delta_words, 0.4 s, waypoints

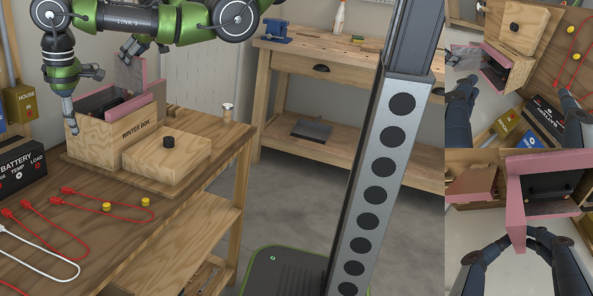R -250 360 1214, -53 81 25, -43 0 -90, 15, tips 0 -16 145, 12 16 146, -12 16 146. L -296 374 897, 8 76 64, -10 64 -76, 126, tips 0 75 145, 12 -74 147, -12 -74 147. Base. Camera 642, 3 47 88, 100 -7 0

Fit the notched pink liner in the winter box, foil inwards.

R left 1 down 49 tipaway 0 close 15t500511496i500489496m500489496 L down 41 B500500500
